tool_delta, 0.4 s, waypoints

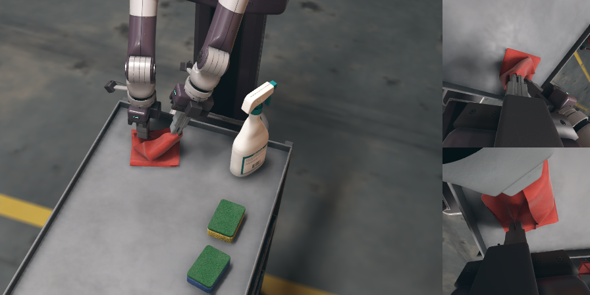R -128 1260 1138, 0 100 0, -21 0 -98, 2. L -40 1198 1104, -37 92 -13, -91 -39 -14, 3. Camera 2096, 5 75 66, 100 -6 0

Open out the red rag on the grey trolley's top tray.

R482511449470480468503 L518502475516502513503
